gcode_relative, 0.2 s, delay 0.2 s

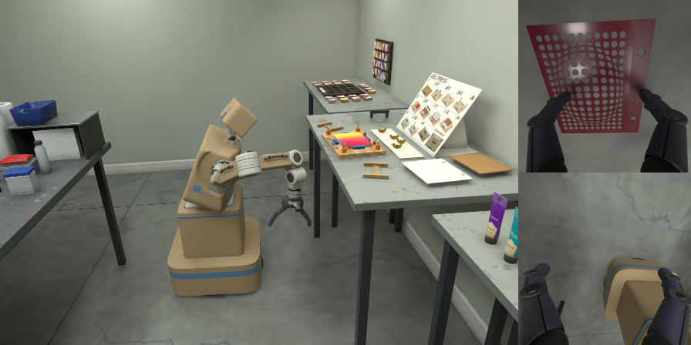R 397 -430 537, -14 0 -99, -98 -12 14, 126, tips 0 -87 138, 0 87 138. L 10 405 22, 2 0 -100, -100 -1 -2, 105, tips 0 61 146, 0 -60 147. Base. Camera 298 -1846 1412, -1 92 -40, 100 -1 -6

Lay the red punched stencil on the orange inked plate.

T2 G91 G1 X-0.3 Y0.2 Z-2.6 A0.0 B0.0 C0.0 S104.3
